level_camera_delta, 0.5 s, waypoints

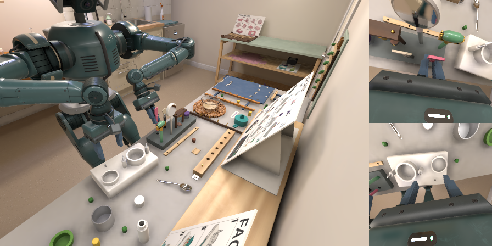R -224 446 456, 0 100 0, -57 0 -83, 63. L -108 504 707, 44 85 -31, -57 0 -82, 10. Base. Camera 605, 2 59 81, 100 -4 0

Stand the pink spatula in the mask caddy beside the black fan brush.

R500500500 L500507500500500500490
